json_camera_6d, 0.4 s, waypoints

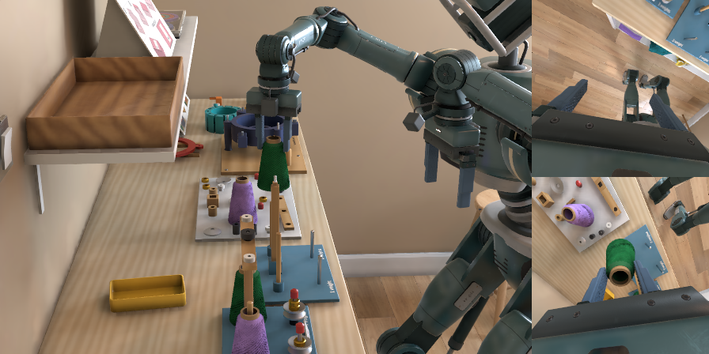R 17 -71 1755, 0 93 37, 96 10 -25, 47. L 314 18 1402, 0 93 36, -27 -35 90, 110. Base. Camera 830, 0 -93 -36
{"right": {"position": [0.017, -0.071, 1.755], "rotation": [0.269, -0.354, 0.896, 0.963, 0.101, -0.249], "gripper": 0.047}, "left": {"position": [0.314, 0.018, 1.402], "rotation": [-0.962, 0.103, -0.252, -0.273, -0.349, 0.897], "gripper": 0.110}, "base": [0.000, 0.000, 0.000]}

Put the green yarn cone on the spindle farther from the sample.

{"right": {"position": [0.015, -0.052, 1.718], "rotation": [0.269, -0.350, 0.897, 0.963, 0.104, -0.248], "gripper": 0.041}, "left": {"position": [0.315, 0.018, 1.402], "rotation": [-0.962, 0.103, -0.252, -0.272, -0.350, 0.896], "gripper": 0.110}, "base": [0.000, 0.000, 0.001]}
